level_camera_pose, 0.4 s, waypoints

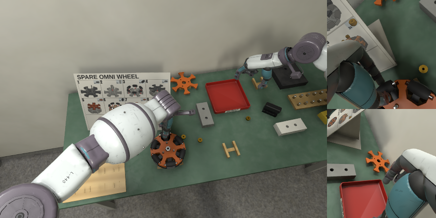R 357 695 549, -1 100 1, -87 -1 49, 56, tips 22 6 153, 21 110 154, 9 54 92. L -22 806 358, -4 91 -40, 18 -39 -90, 6, tips 23 -41 153, 23 -78 155, 9 -56 79. Base. Camera 1687, -3 86 51, 100 3 0
R589674387499600501413499549056t500500500i500500500m500500500 L495701340496591460518461410006t500500500i500500500m500500500 B500500500

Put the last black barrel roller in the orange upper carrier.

Rt499499500i500501500 L495701340499592460516461409000t501489497i502510497
